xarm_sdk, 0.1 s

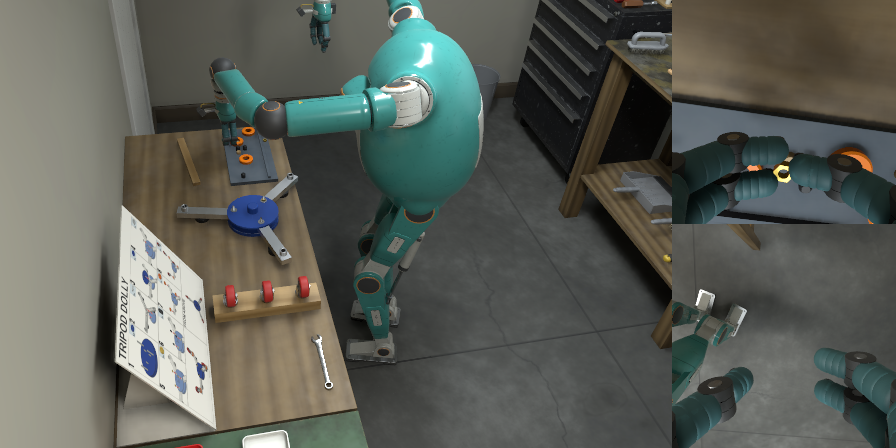R 307 -310 210, 0 0 -100, 47 -88 0, 40, tips 0 -29 145, 12 28 146, -12 28 146. L 523 103 67, 0 0 -100, 43 -90 0, 3, tips 0 12 130, 12 -6 130, -12 -11 131. Base. Camera 46 1694 1187, 6 -75 -66, -99 -13 5
right.set_servo_cartesian([307.3, -310.5, 210.0, -179.8, -0.2, 28.0])
right.set_gripper_position(267)
right.move_thumb(0.0, -29.0, 145.3)
right.move_index(11.5, 27.7, 146.5)
right.move_middle(-11.5, 27.7, 146.3)
left.set_servo_cartesian([523.5, 103.2, 67.2, -179.8, 0.0, 25.6])
left.set_gripper_position(18)
left.move_thumb(0.0, 11.5, 129.6)
left.move_index(11.5, -5.8, 129.6)
left.move_middle(-11.5, -10.8, 131.1)
base.move(0.0, 0.0, 0.0)

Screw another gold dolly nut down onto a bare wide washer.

right.set_servo_cartesian([307.2, -310.1, 210.0, -179.8, -0.1, 28.0])
right.set_gripper_position(265)
right.move_thumb(0.0, -29.1, 145.2)
right.move_index(11.5, 27.5, 146.4)
right.move_middle(-11.5, 28.3, 146.3)
left.set_servo_cartesian([510.5, 144.5, 82.6, -179.6, 0.3, 30.9])
left.set_gripper_position(0)
left.move_thumb(0.0, 8.9, 128.1)
left.move_index(11.5, -5.7, 129.6)
left.move_middle(-11.5, -6.1, 128.9)
